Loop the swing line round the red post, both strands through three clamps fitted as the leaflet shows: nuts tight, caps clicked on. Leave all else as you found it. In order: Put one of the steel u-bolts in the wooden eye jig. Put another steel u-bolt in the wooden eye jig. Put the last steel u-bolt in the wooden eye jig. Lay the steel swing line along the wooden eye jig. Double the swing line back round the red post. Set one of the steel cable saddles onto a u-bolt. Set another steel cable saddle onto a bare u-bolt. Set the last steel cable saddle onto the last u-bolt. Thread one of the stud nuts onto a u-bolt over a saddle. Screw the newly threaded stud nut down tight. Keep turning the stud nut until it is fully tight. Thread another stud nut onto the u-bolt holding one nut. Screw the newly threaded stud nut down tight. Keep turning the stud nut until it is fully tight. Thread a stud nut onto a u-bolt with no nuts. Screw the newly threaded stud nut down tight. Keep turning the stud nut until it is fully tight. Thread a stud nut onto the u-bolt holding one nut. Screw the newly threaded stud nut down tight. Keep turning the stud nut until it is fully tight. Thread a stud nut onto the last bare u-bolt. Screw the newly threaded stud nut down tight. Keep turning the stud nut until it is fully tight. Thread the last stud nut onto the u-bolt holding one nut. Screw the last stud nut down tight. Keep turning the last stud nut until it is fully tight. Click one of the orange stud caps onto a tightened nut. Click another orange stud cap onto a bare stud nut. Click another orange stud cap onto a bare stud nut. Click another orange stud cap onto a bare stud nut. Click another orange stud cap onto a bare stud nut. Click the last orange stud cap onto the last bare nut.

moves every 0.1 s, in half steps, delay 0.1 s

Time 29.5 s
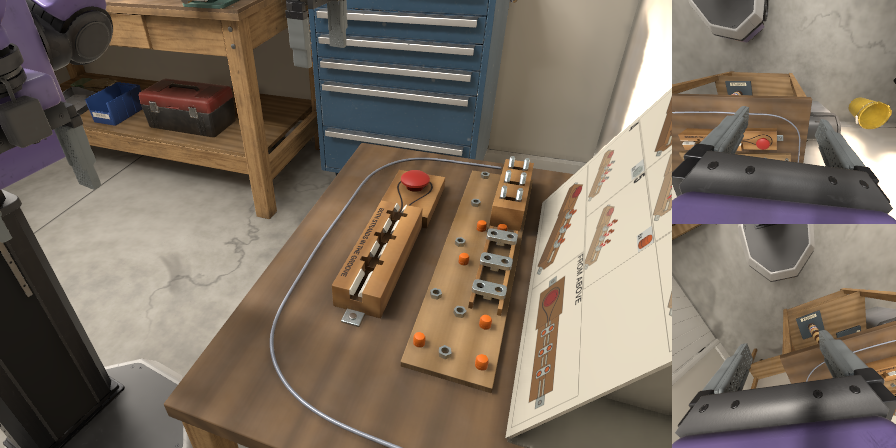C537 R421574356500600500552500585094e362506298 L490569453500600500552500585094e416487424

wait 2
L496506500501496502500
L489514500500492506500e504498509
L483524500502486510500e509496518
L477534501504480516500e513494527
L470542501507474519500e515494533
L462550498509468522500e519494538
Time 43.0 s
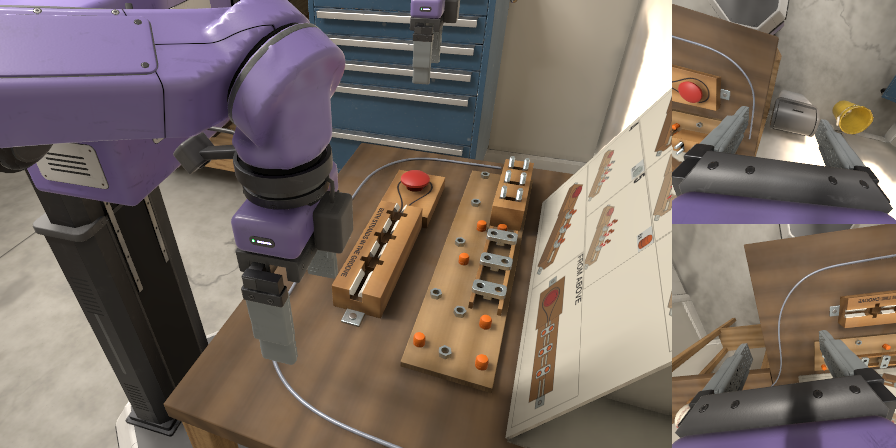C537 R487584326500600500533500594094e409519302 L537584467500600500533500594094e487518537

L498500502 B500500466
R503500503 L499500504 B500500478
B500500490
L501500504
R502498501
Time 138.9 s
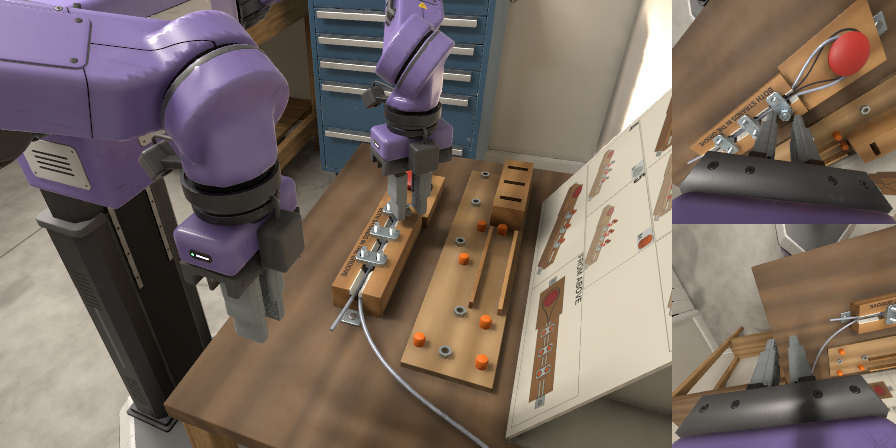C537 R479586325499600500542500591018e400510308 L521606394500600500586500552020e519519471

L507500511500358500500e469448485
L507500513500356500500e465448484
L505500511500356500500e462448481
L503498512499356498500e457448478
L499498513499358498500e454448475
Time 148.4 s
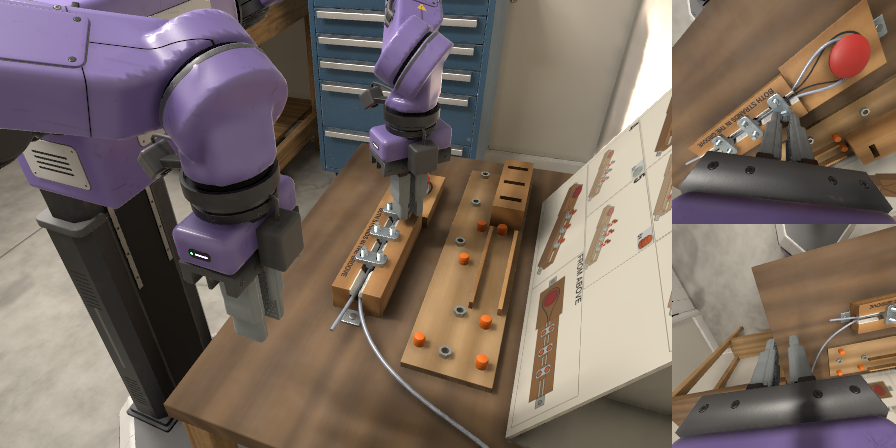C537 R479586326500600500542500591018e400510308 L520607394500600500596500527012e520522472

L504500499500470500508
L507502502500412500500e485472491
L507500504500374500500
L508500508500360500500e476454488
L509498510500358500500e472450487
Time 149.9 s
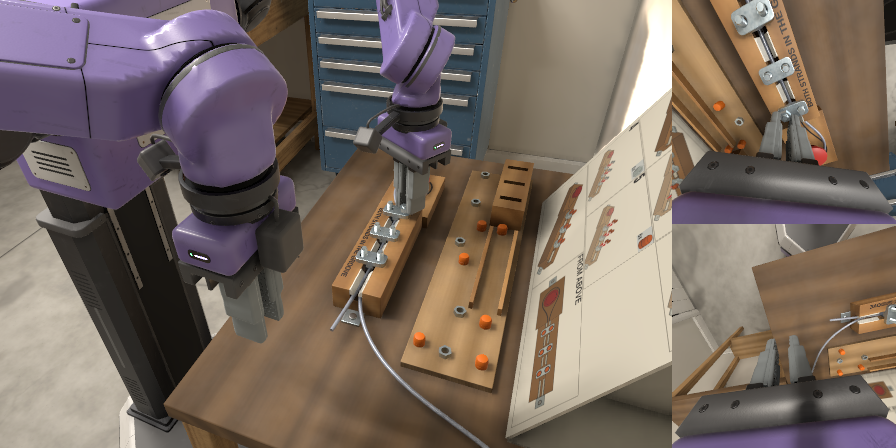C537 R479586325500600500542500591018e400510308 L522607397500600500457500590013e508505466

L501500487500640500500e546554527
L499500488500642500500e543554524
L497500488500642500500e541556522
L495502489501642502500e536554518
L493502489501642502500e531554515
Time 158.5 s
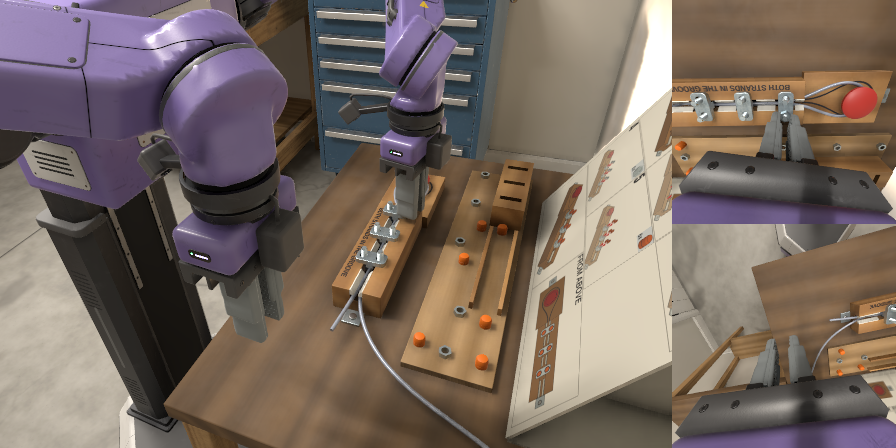C537 R479586325500600500542500591018e400510308 L521607395500600501564500577012e518517471

L490502492498636501500e522548513
L493502496500596500500e515534509
L497502497500550500510
L499502498500516500508
hold
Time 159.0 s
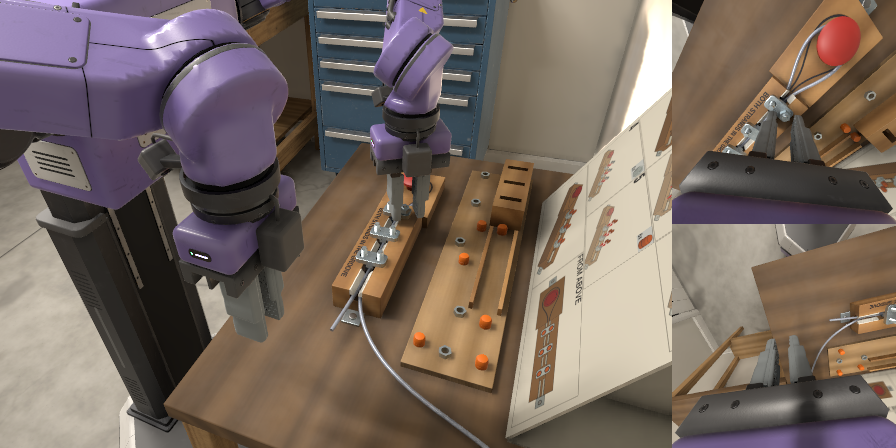C537 R479586325500600500542500591018e400511308 L520607394500600501599500514022e522526473

hold
L498498501498492501500
L502498501500454500500
L507500502500408500500e487470491
L510500506500374500500
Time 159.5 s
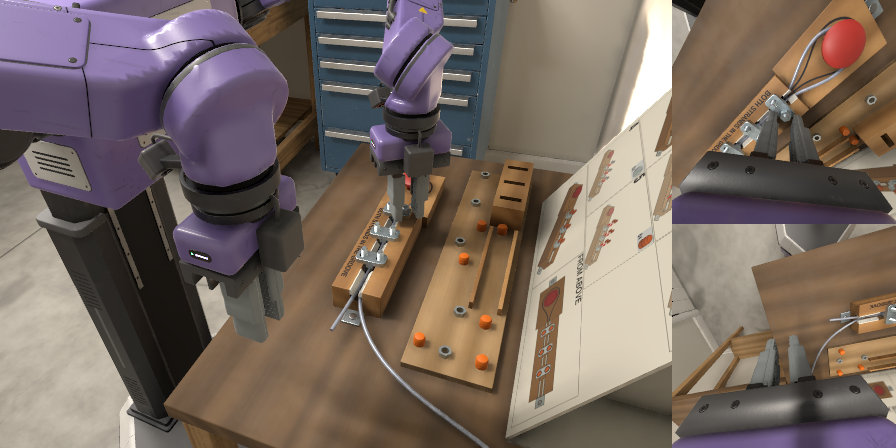C537 R479586325500600500542500591018e400510308 L520607394500600500594500535020e521523472

L510500508499362498500e477454490
L509498510500358500500e474452488
L507500511500358500500e471452485
L503498512500356500500e467448484
L501500512500358500500e461446479
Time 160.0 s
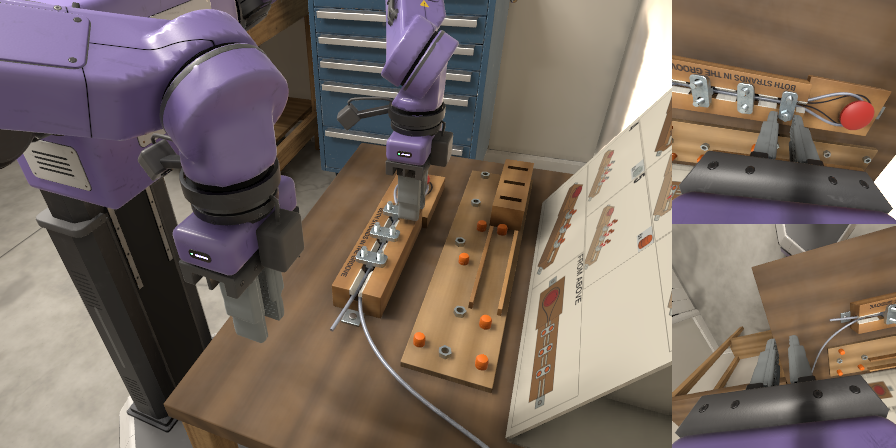C537 R479586325500600500542500591018e400510308 L522607395500600500529500596020e517515470

L499498513500358500500e457446478
L497500513500366500500e457450476
L498500509500404500500e468466481
L499500504500448500480e483482490
hold
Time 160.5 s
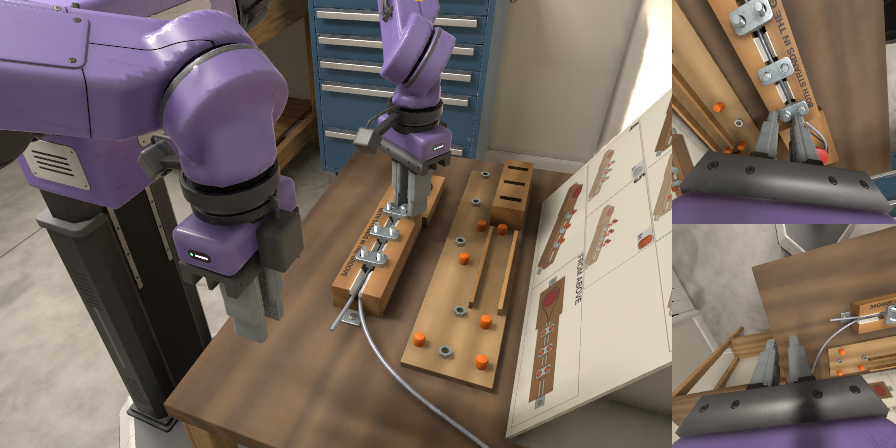C537 R479586325500600500542500591018e400510308 L521607398500600500442500581020e508505466

hold
hold
L500498500500508500500
L501500496500542500500
L502500493500582500500e527530518
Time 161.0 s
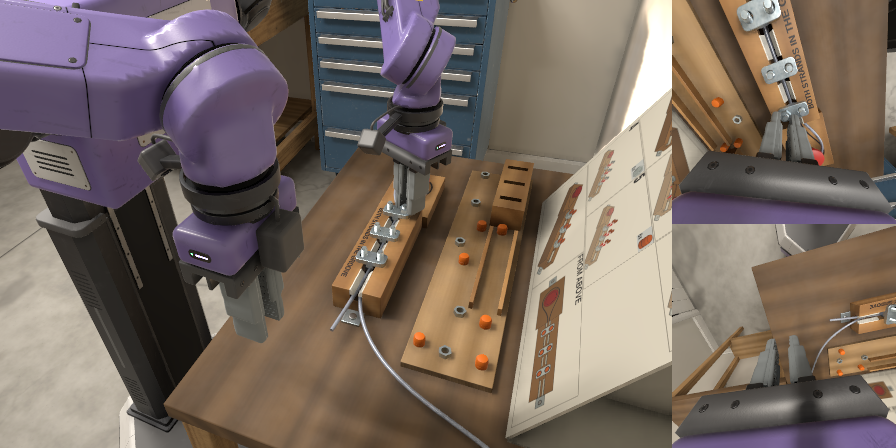C537 R479586325500600500542500591018e400510308 L521607398500600500440500580012e508504465

L504500491500610500500
L501500489500622500500e540548525
L499500488500626500500e539550521
L499500488500626500500e536550519
L497500488498626501500e531548517
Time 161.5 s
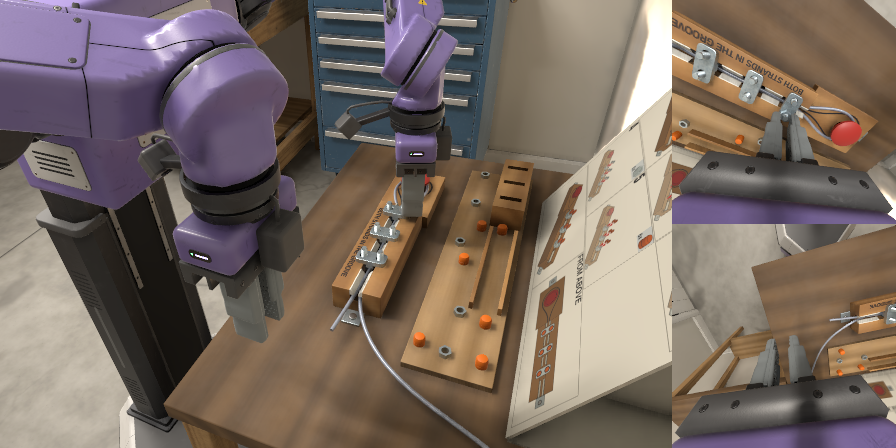C537 R479586325500600500542500591018e400510308 L522607396500600501526499596012e516514470

L496500491498618501500e526544514
L496500493498584501500
L499502496500546500500
hold
hold
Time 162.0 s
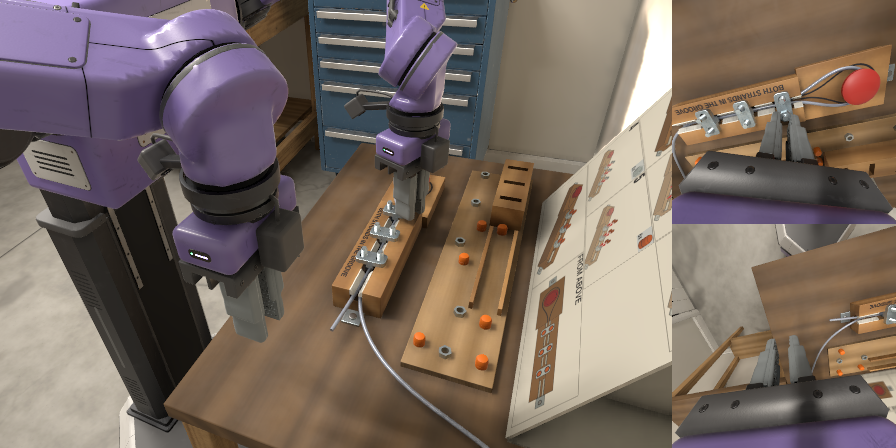C537 R479586325500600500542500591018e400510308 L521607395500600500573500568012e519520472

hold
L499500496500534500500
L495500495500568500500e512524507
L493500496500596500500
L493500496498598499500
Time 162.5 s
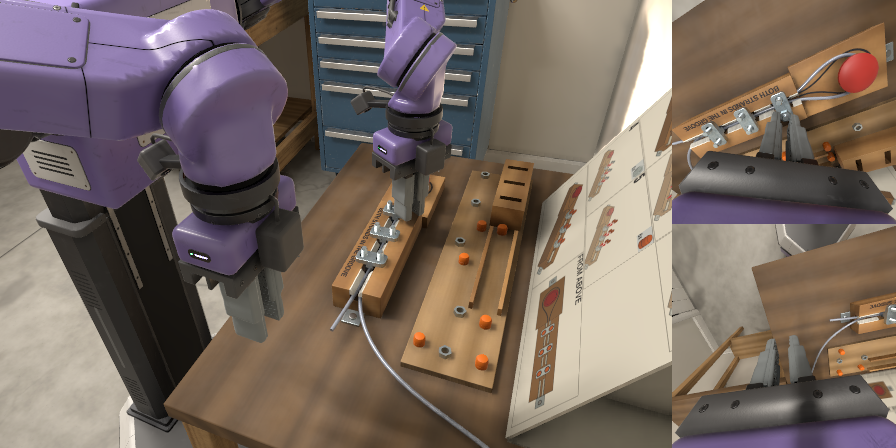C537 R479586325500600500542500591018e400510308 L520607394500600501591500542012e521523472

L495500497498572501500
hold
L498502501500514500500
L500502500
hold
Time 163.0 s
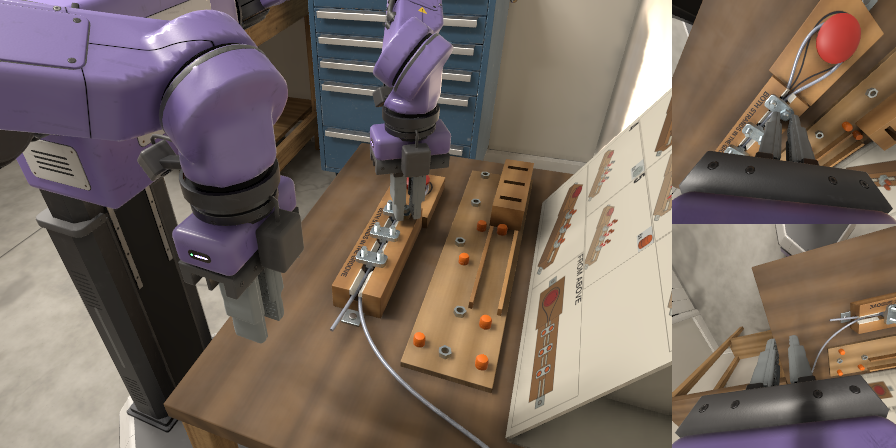C537 R479586325500600500542500591018e400510308 L520607394500600500599500512013e522525473

hold
L500502500500502500510
L500502500500502500507e502508501
hold
hold
L500484500
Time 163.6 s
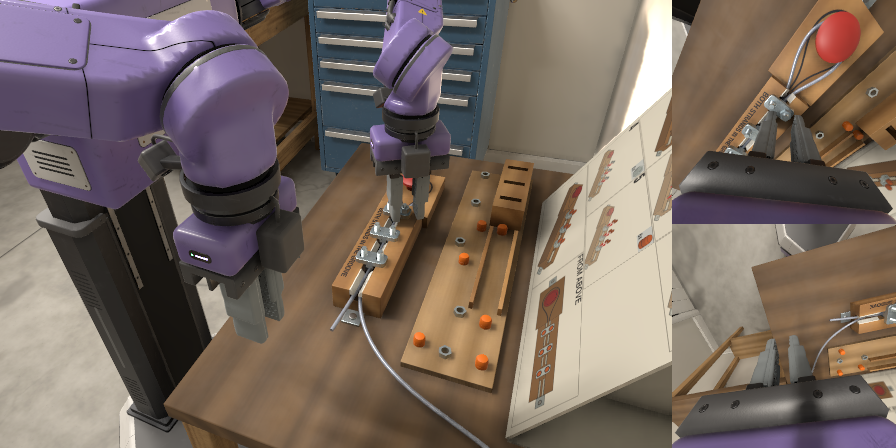C537 R479586325500600500542500591018e400510308 L520607394500600500599500511023e522526473

L500460500
L513434495500512500500
L535420483500534500500e496488499
L558434470500560500500e502510485
L580464458500580500500e511538470
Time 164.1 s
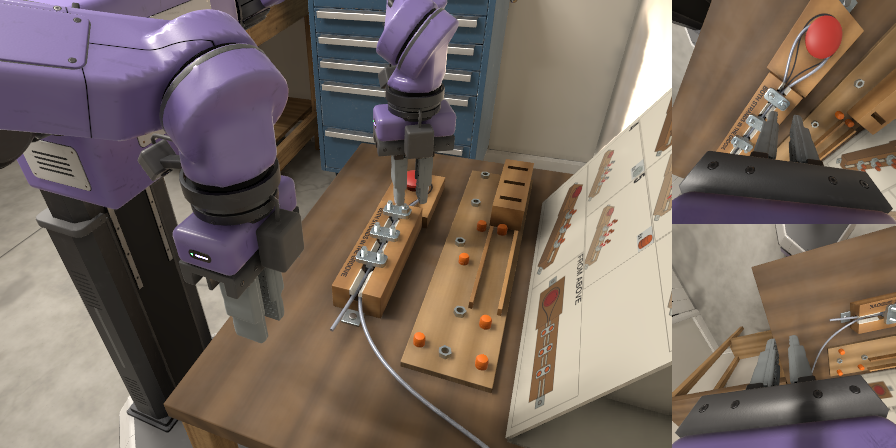C537 R479586325500600500542500591018e400510308 L522599393500600500600500505020e521523474

L581514460500580500500e515558461
L568560466500566500503e516570465
L544588478500544500500e513568472
L522592490e510556483
L508570498e507540494
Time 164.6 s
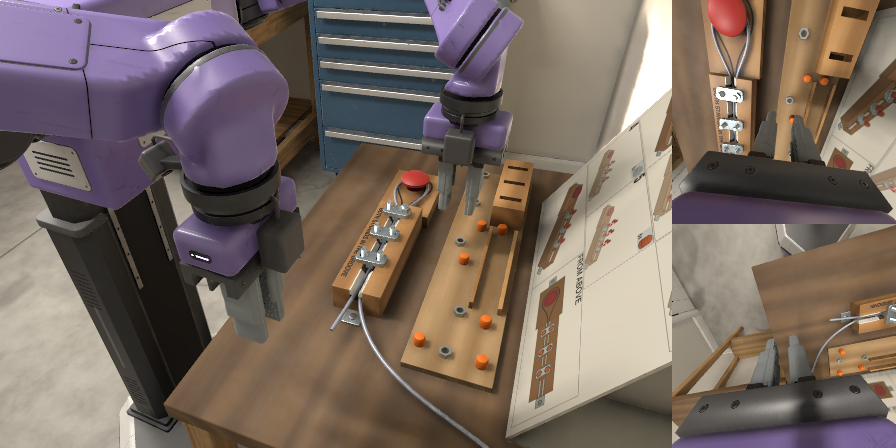C537 R479586325500600500542500591018e400510308 L536601386499600500590501456023e524534468

L500542500499502498500
hold
L500504500
hold
hold
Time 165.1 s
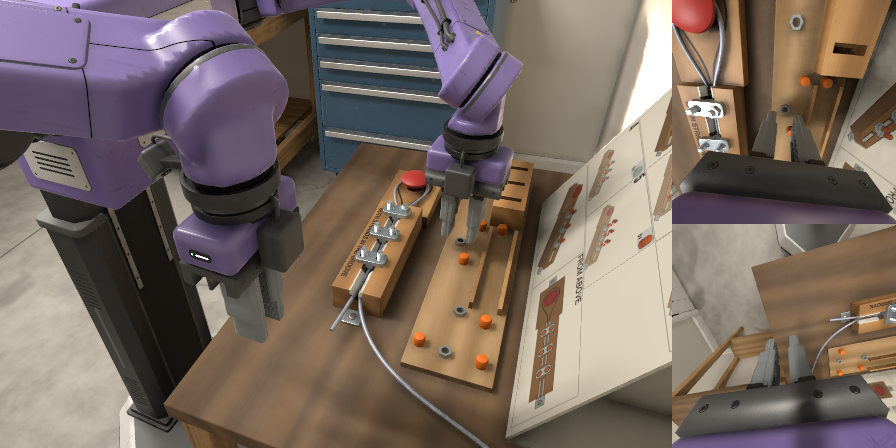C537 R479586325500600500542500591018e400510308 L537610385500600500588500453023e524539466

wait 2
L498512501
L498522501500502500500
L498530501
L500528500
L500520500
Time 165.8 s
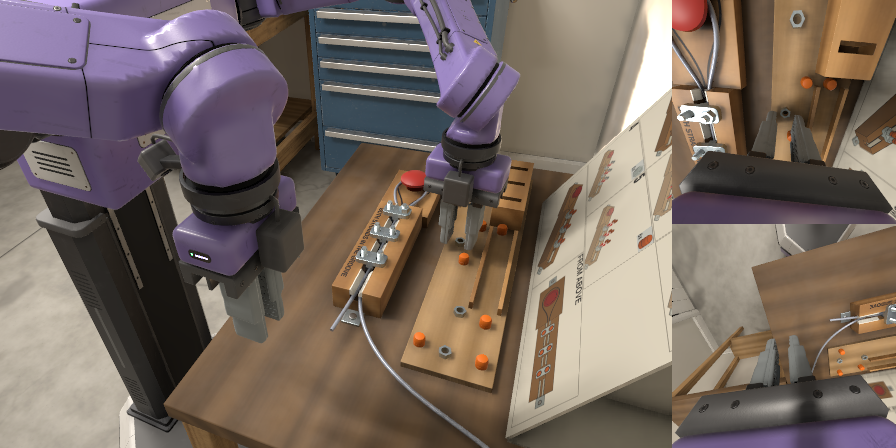C537 R479586325500600500542500591018e400510308 L537614385500600500588500452023e525540466

hold
hold
hold
L500500500500500500477
hold
hold
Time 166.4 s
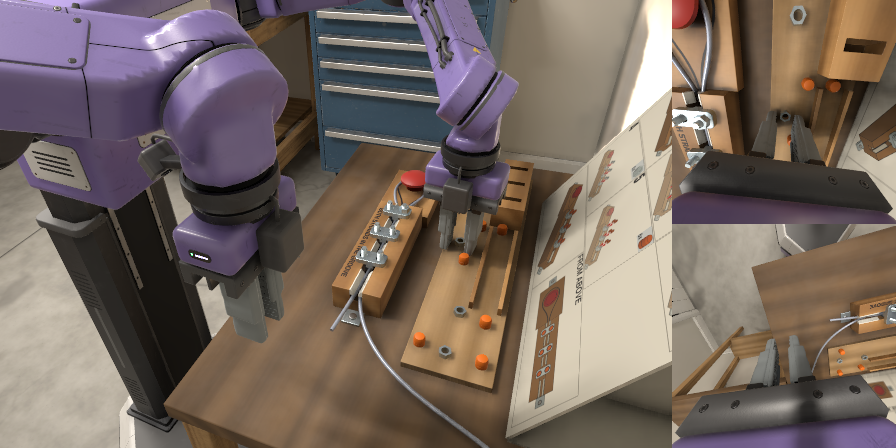C537 R479586325500600500542500591018e400510308 L537616385500600500588500452012e525541466

hold
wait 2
L498474501
L493448504e499476511
L468428512500506500500e498462523
L434428525500512500500e497454536
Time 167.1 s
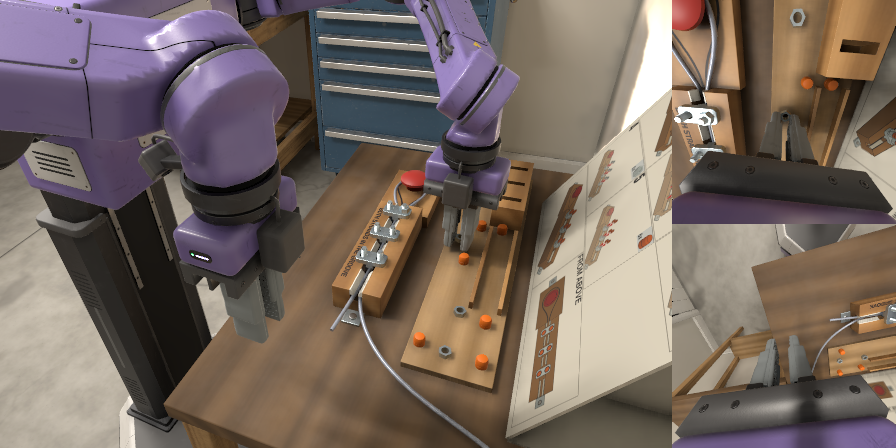C537 R479586325499600500542500591018e400510308 L537611385500600500588500452012e524538467

L400446538500518500500e497456544
L380466548500520500500e497464544
L388484546502518501500e497472536
L410492536502514501500e498482523
L446496522
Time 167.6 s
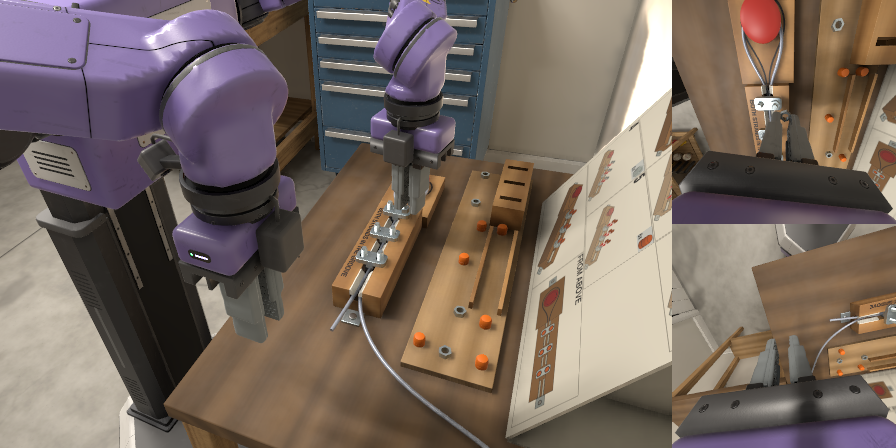C537 R479586325500600500542500591018e400510308 L516602393501600499581499442012e524530476

L473498509501504502500
L493500504
hold
hold
hold
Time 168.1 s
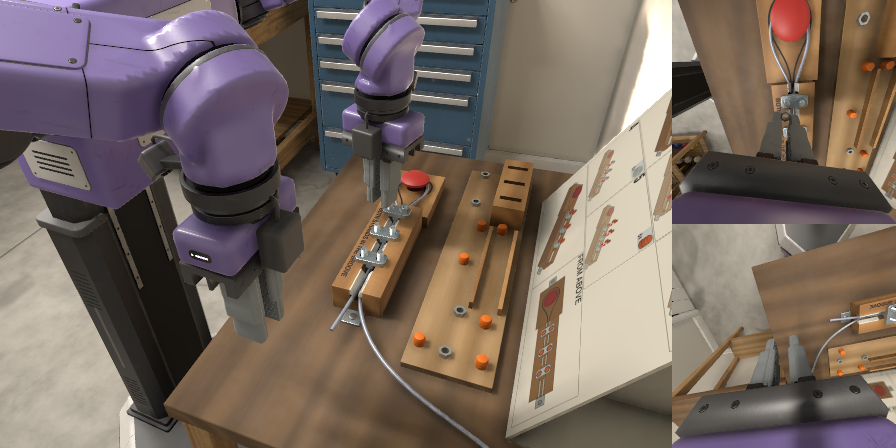C537 R479586325499600500542500591018e400510308 L511601395500600500580500440012e524530476

hold
L506508507
L512514513500502500500
L510518514
L506518509
L501518504
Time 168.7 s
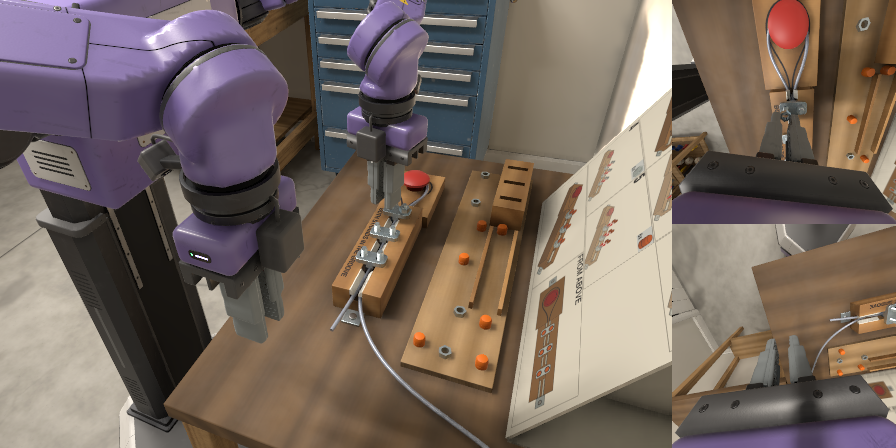C537 R479586325500600500542500591018e400510308 L513604397500600500579500439012e524531478

L500516500
L500512500
hold
hold
hold
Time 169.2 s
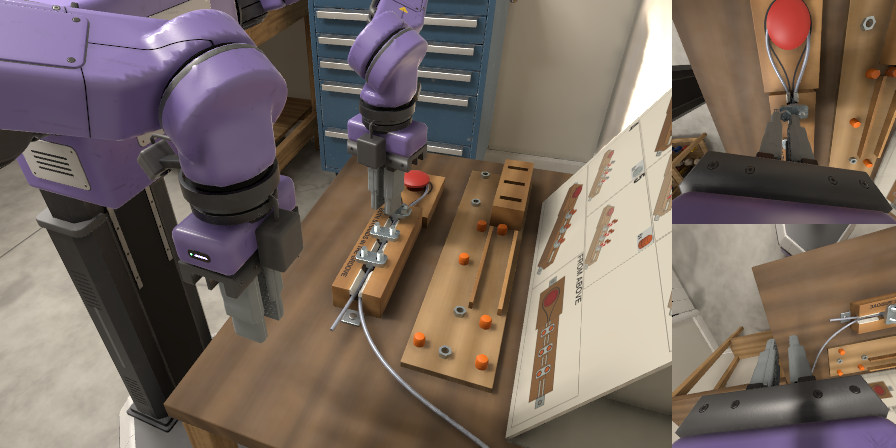C537 R479586325500600500542500591018e400510308 L513606397500600500579500439012e524532478

L499504502500544500500e505520503
L496504507500586500500
L494504510500622500500e510544514
L495504512500632500500e509544518
L497504513500634500500e508552514
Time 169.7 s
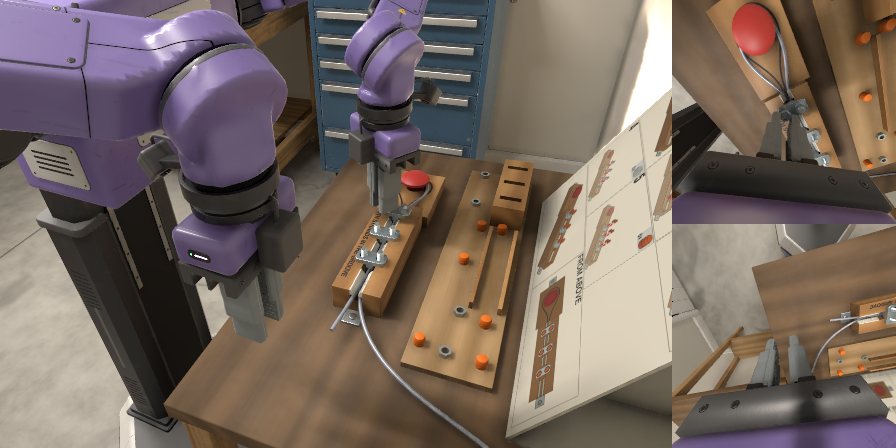C537 R479586325500600500542500591018e400510308 L512606398500600500533500406012e526538480

L499504513500634500500e506546517
L503504512500634500500e505550513
Re499506496 L505502511502636501500e504546514
L507502511502636501500e503546512
L508504508500636500500e503544512
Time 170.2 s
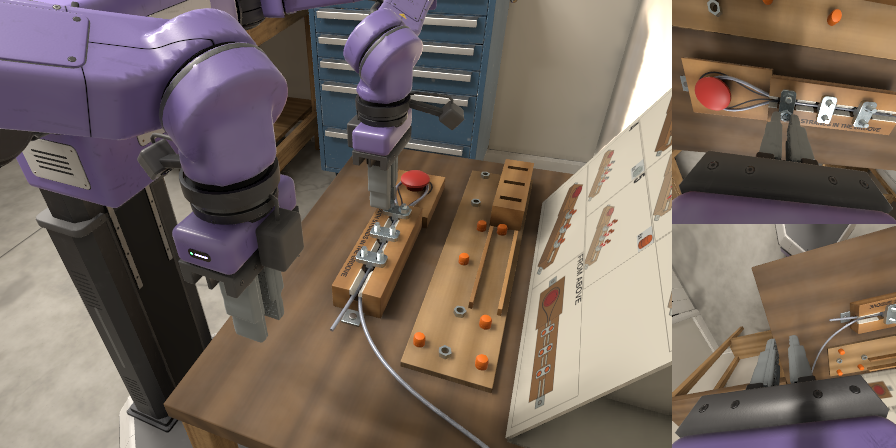C537 R479586326500600500542500591018e400510308 L512606400500600500448500414012e527545482

L510504508500636500500e500542508
L510504506500628500500e499540504
L507504504500592500500e499532502
L504502501500542500510
L498502501500470500508
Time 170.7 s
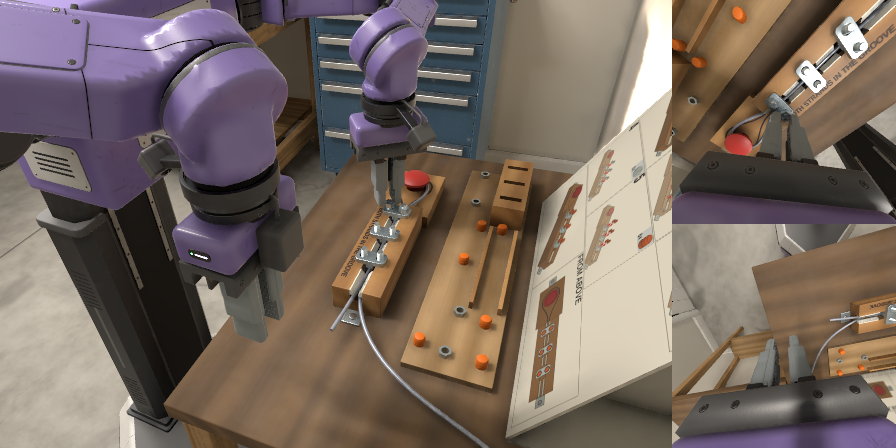C537 R479586325500600500542500591018e400511307 L514606401501600500401500483012e527554484

L493500498501412502500e501476498
L490498494500376500500
L490498492500362500500e500456492
L492498492500358500500e498456486
L493500489500356500500e497454488
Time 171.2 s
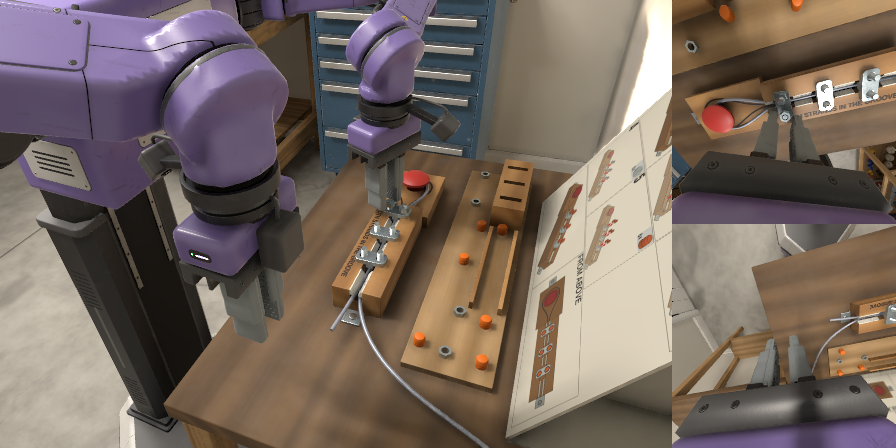C537 R479586325500600500542500591018e400511307 L512606401500600500434500425020e527549483

L497500488500356500500e496456485
L499500488500358500500e494452485
L501498487500358500500e494454483
L503500489500366500500e492454486
L504500493500404500500e494468491
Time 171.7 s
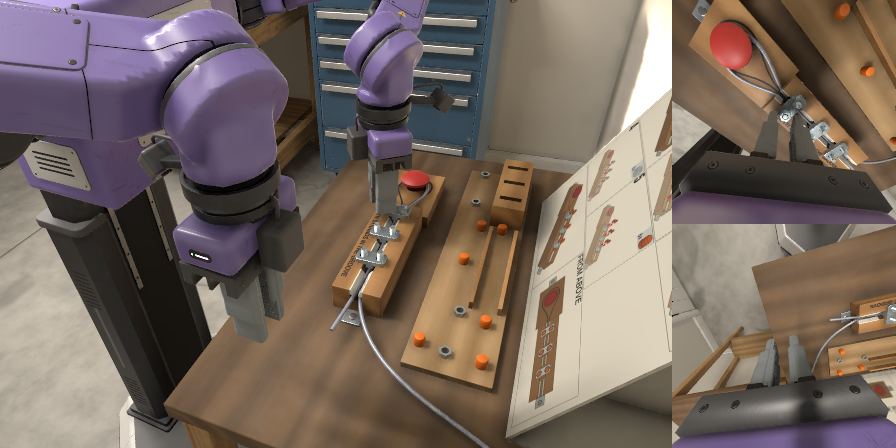C537 R479586325500600500542500591018e400511307 L512606398500600500532500405020e526539480

L501500498500456500480
L499500502500528500500
L496498507500588500500e507532511
L497500511500626500500
L499500513500640500500e508552516
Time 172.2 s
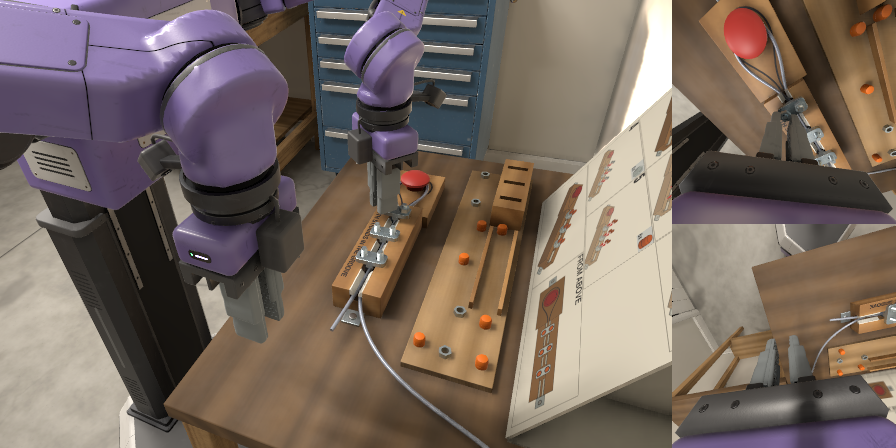C537 R479586325500600500542500591018e400511307 L512606398500600500534500406012e525536479

L502500514500642500500e506550515
L504500514500642500500e505548517
L505500511500642500500e504546514
Re498500501 L509500510500642500500e501546512
L510500508500642500500e500544508
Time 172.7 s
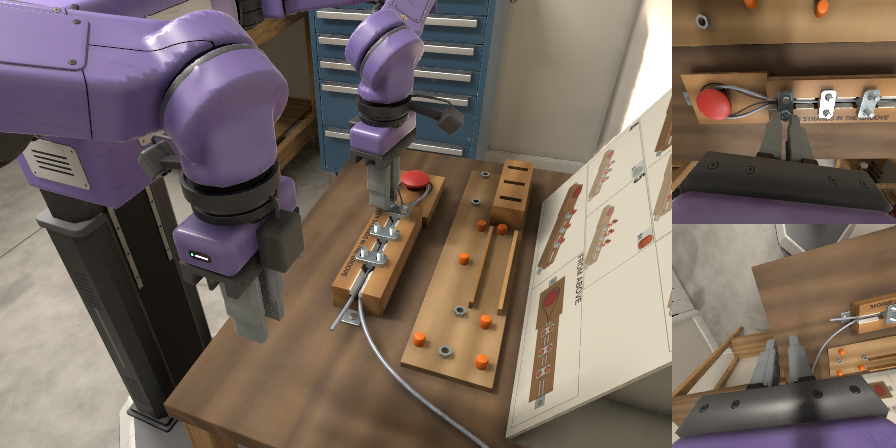C537 R479586325500600500542500591018e400510307 L512606401500600500428500430012e527549483

L510502506500636500500e500542506
Re498502501 L507500504500598500500e499530504
L504500501500544500510
L498500499500470500508
L493500498500412500500e501472496
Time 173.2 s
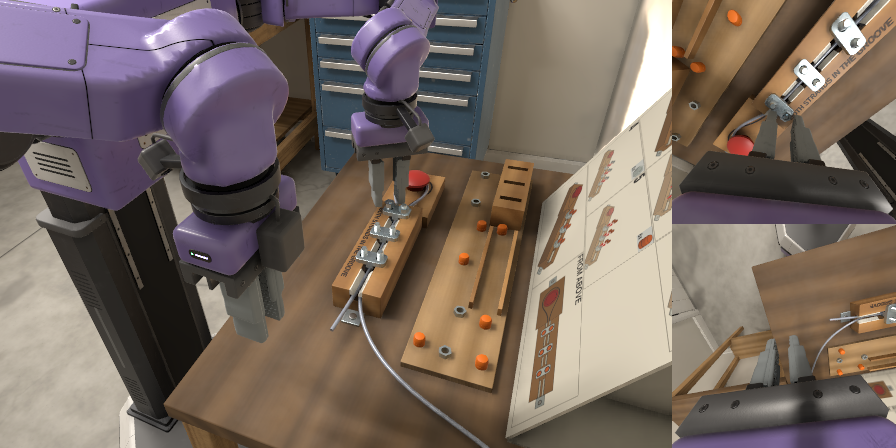C537 R479586325500600500542500591018e400511307 L514606401500600500402500480020e527554484

L490500494500374500500
L490500492500362500500e499458490
L492500492500358500500e498458486
L493498489500358500500e497454488
L495498489500356500500e496454485
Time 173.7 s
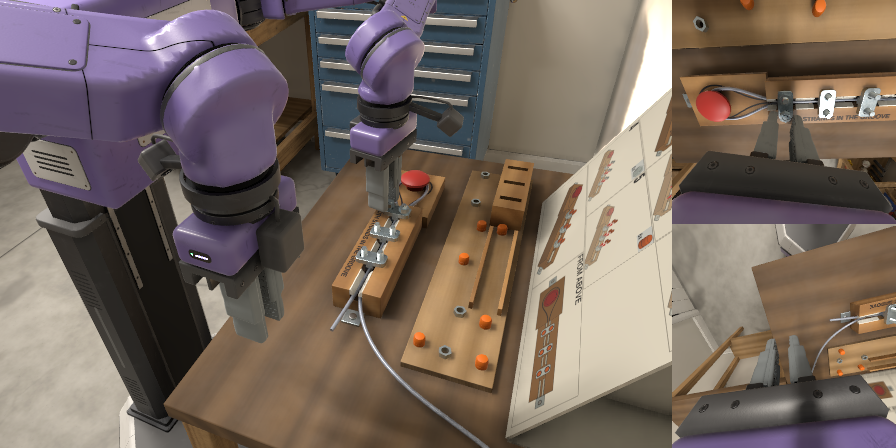C537 R479586325500600500542500591018e400511307 L512606400500600500461500408020e527545482

L499500488500356500500e494452485
L501500487500356500500e494454483
L503500489500366500500e492456484
L502498493500404500500e495472487
L501500498500456500480
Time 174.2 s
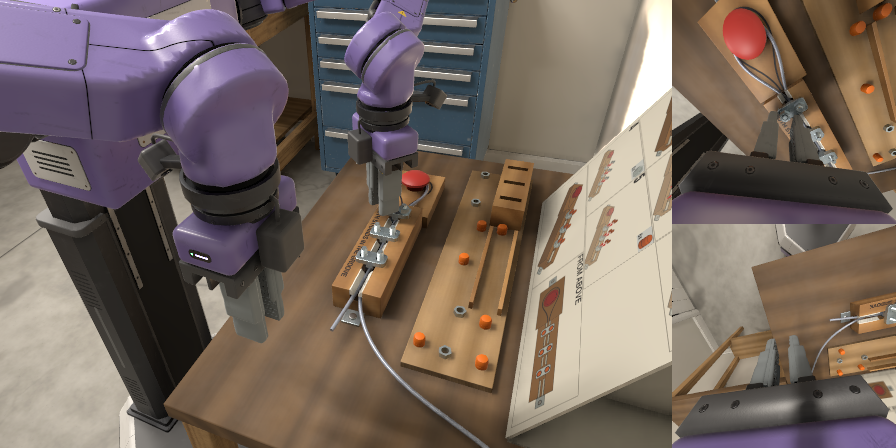C537 R479586325500600500542500591018e400511307 L512606397500600500555500416020e525536479

L499500504500528500500
L498500509500588500500e505528511
L497500511500626500500e507544513
L499500513500640500500e507546519
L502500514500642500500e506548515
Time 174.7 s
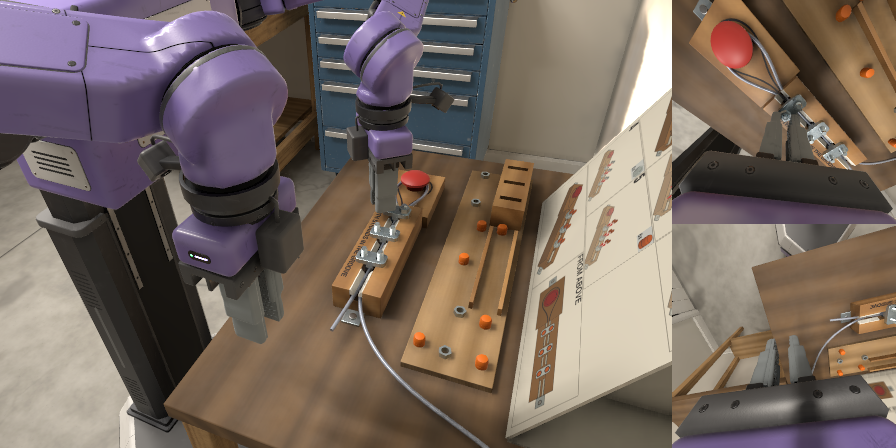C537 R479586325500600500542500591018e400511307 L512606399500600500503500400012e526541481

L504502514500642500500e504546514
L505500511502642499500e503544512
L509502510500644500500e503546512
L510500508500644500500e500544508
L512500505500636500500e500542506
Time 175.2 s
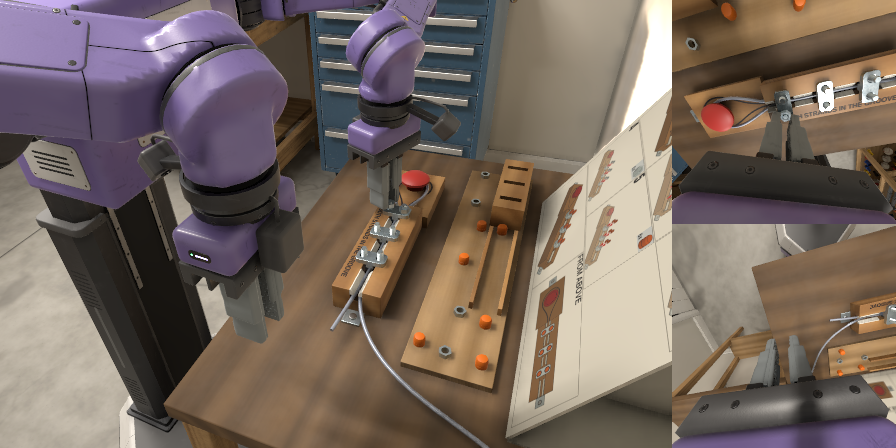C537 R479586325500600500542500591018e400511307 L513606401500600500415500447012e527551484

L507500504500596500500e499530504
hold
L501500502500516500500
hold
hold
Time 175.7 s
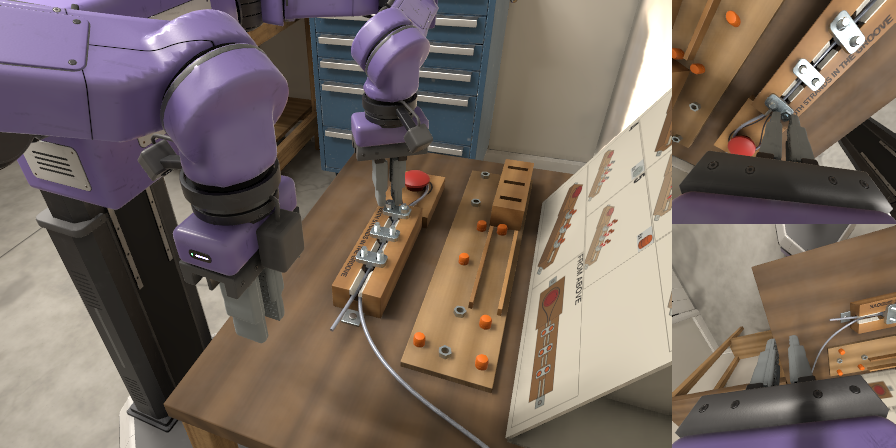C537 R479586325500600500542500591018e400511307 L514606402500600500401500487012e527555485

L500500500
L498500501500476500510
L495500497500432500508e501478496
L491500496500390500500
L490500492500366500500e500456492
L490500492500358500500e499456488
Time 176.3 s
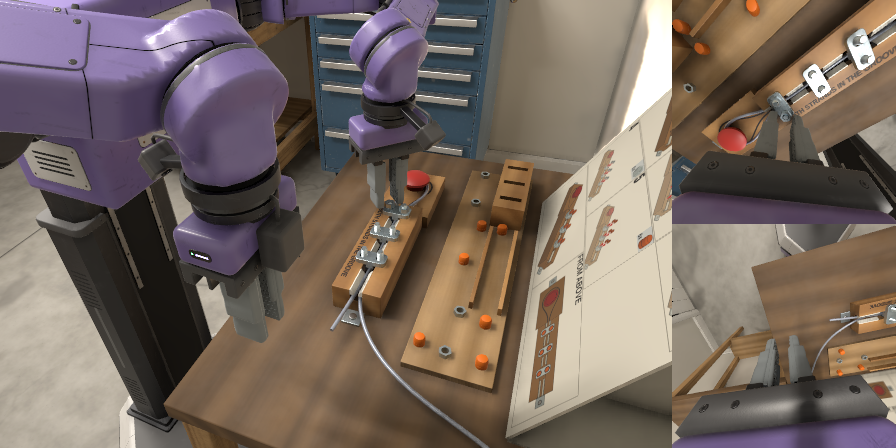C537 R479586325500600500542500591018e400511307 L513606401500600500414500448020e527549484

L491500490500356500500e498460484
L495498489500356500500e496454485
L497500488500358500500e495456483
L501498487500358500500e494454483
L503498487500358500500e493456481
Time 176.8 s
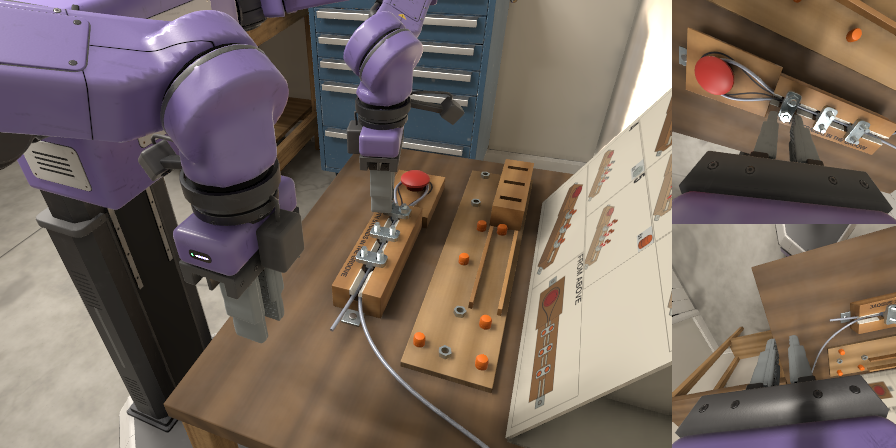C537 R479586325499600500542500591018e400511307 L512607399500600500491500400020e526542481

L504500491500382500500
L503500495500426500500
L500500500500492500480
L497500505500560500500e504522509
L496500509500610500500
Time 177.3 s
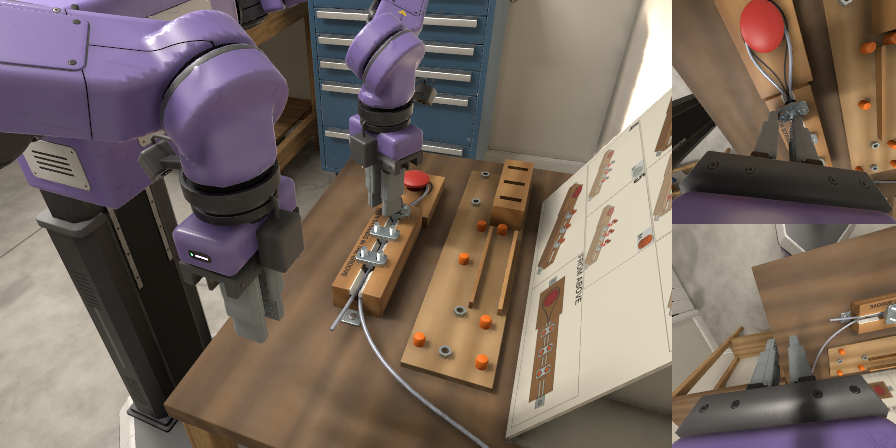C537 R479586325500600500542500591018e400511307 L512606397500600500556500417013e525536479

L497500513500636500500e508550516
L499500513500642500500e507546519
L502500514500644500500e505546519
L505500513500642500500e504548514
Re498500501 L507500511500642500500e502546514
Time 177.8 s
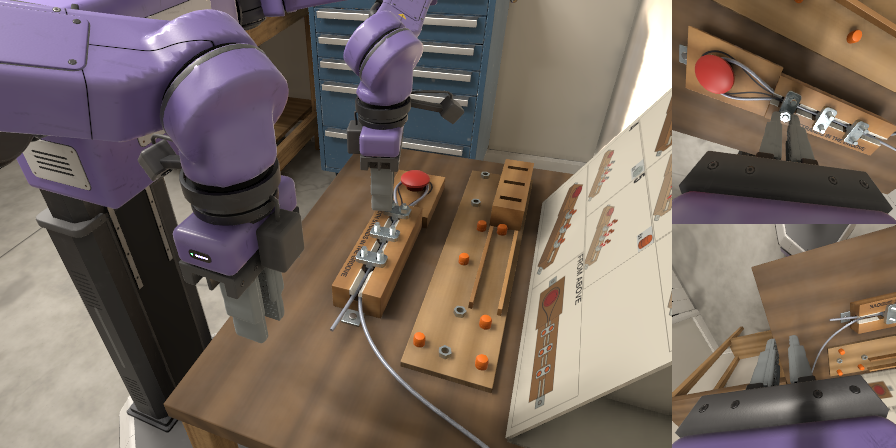C537 R479586325500600500542500591018e400511307 L512606400500600500462500407012e527546483

L511500510500642500500e499548511
L510502508500644500500e500544506
Re498502499 L510500506500618500500e499536504
L507500502500574500500
L500500500500506500510
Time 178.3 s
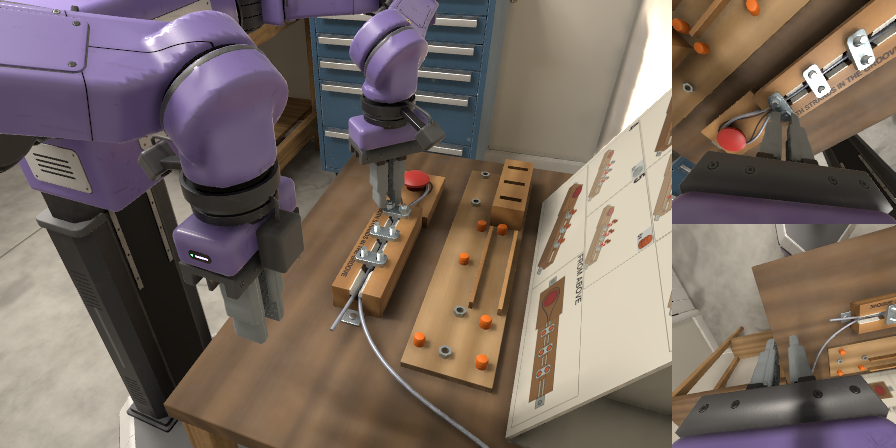C537 R479586325500600500542500591018e400512308 L514606401500600500404500473012e527554484

L494500500500440500508e500478494
L491500496500390500500e500466494
L490498494500366500500e500458492
L492498492500358500500e499456488
L491500490500358500500e497454482
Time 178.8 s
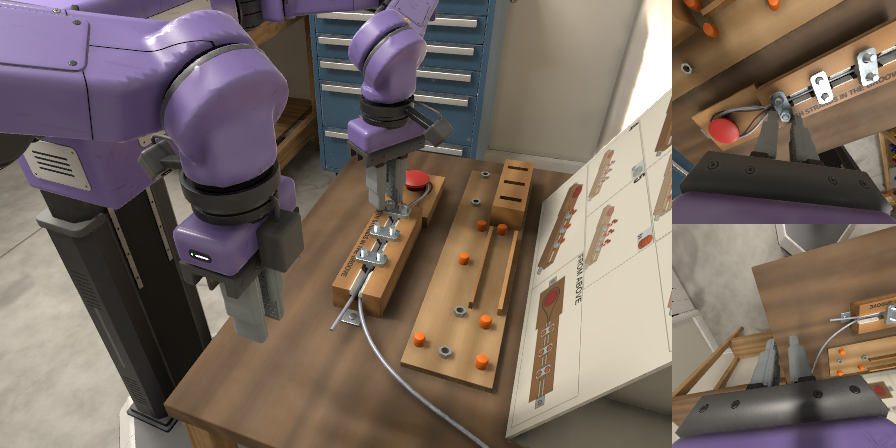C537 R479586325500600500542500591018e400511307 L513606401500600500427500432020e527548483

L495500489500356500500e496454485
L497500488500356500500e495456483
L501498487500356500500e494454483
L501498487500358500500e493456481
L502500491500382500500
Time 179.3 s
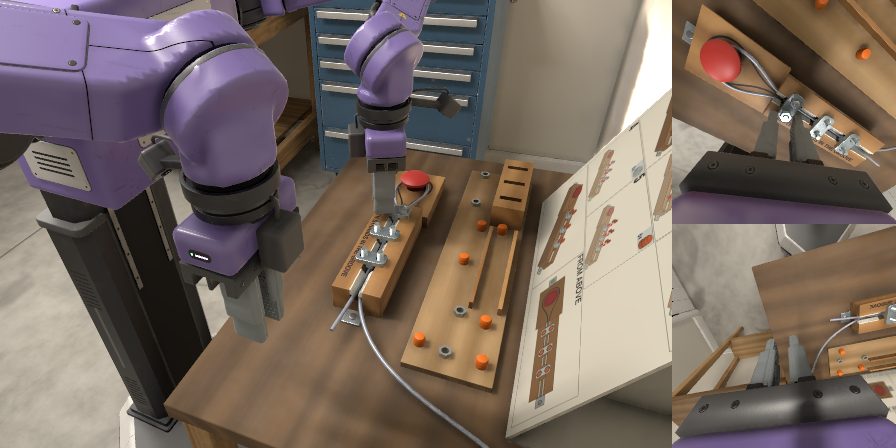C537 R479586325500600500542500591018e400511307 L512606399500600500512500401020e526540481

L503500495500428500500
L500500500500494500480
L497500505500562500500e504520507
L496500509500610500500
L499500513500634500500e508548514
